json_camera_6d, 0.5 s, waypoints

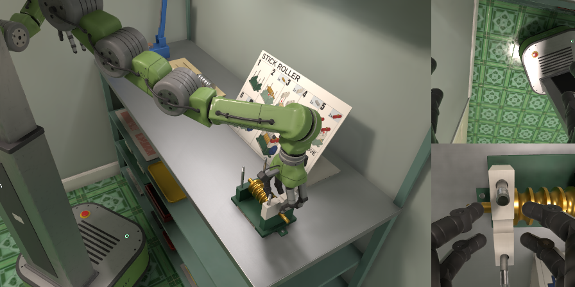R 175 148 941, -3 76 65, -51 -57 65, 37, tips 19 -26 147, 18 27 146, -18 26 147, -18 -27 146. L -594 -418 1481, -2 77 63, 63 50 -60, 126, tips 18 74 147, 18 -74 147, -18 -74 147, -18 74 147. Base. Camera 809, 2 -77 -63
{"right": {"position": [0.175, 0.148, 0.941], "rotation": [-0.859, 0.312, -0.406, -0.511, -0.566, 0.647], "gripper": 0.037, "thumb": [0.019, -0.026, 0.147], "index": [0.018, 0.027, 0.146], "middle": [-0.018, 0.026, 0.147], "ring": [-0.018, -0.027, 0.146]}, "left": {"position": [-0.594, -0.418, 1.481], "rotation": [0.780, -0.386, 0.492, 0.625, 0.503, -0.597], "gripper": 0.126, "thumb": [0.018, 0.074, 0.147], "index": [0.018, -0.074, 0.147], "middle": [-0.018, -0.074, 0.147], "ring": [-0.018, 0.074, 0.147]}, "base": [0.000, 0.000, 0.000]}

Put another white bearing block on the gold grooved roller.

{"right": {"position": [0.167, 0.082, 0.915], "rotation": [-0.590, 0.503, -0.632, -0.807, -0.396, 0.438], "gripper": 0.036, "thumb": [0.019, -0.027, 0.147], "index": [0.018, 0.026, 0.146], "middle": [-0.018, 0.026, 0.147], "ring": [-0.018, -0.027, 0.147]}, "left": {"position": [-0.594, -0.418, 1.482], "rotation": [0.780, -0.386, 0.492, 0.625, 0.502, -0.598], "gripper": 0.126, "thumb": [0.018, 0.074, 0.147], "index": [0.018, -0.074, 0.147], "middle": [-0.018, -0.074, 0.147], "ring": [-0.018, 0.074, 0.147]}, "base": [0.000, 0.000, 0.000]}
